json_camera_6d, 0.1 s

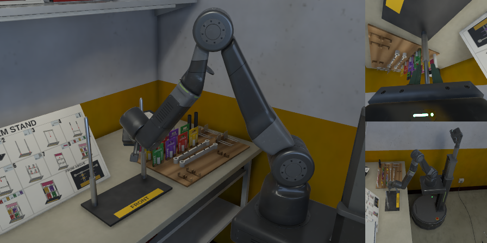R -143 92 1239, -1 40 92, -100 -1 0, 24. Base. Camera 708, 1 -92 -38
{"arm": {"position": [-0.143, 0.092, 1.239], "rotation": [-0.010, 0.916, -0.401, -1.000, -0.011, -0.001], "gripper": 0.024}, "base": [0.000, 0.000, 0.000]}

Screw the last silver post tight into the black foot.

{"arm": {"position": [-0.144, 0.086, 1.236], "rotation": [-0.012, 0.916, -0.402, -1.000, -0.013, 0.000], "gripper": 0.024}, "base": [0.000, 0.000, 0.000]}
